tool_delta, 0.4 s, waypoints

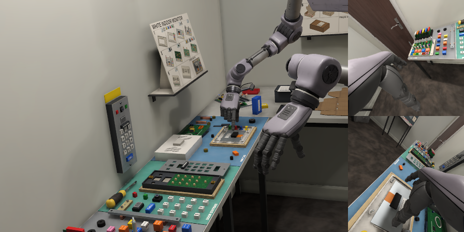R 200 633 1784, -4 100 -1, -38 -2 -92, 71, tips 15 -12 123, 26 104 125, 5 44 77, -11 40 66, -27 37 59. L 204 423 909, 0 100 0, 93 0 36, 96, tips 15 12 123, 26 -105 124, 5 -106 125, -16 -106 122, -40 -102 103. Base. Camera 706, -3 30 95, 99 11 0

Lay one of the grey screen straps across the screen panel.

R498496500500500506490t500507501i499490501m500500497r500500500l500500500 B500500500
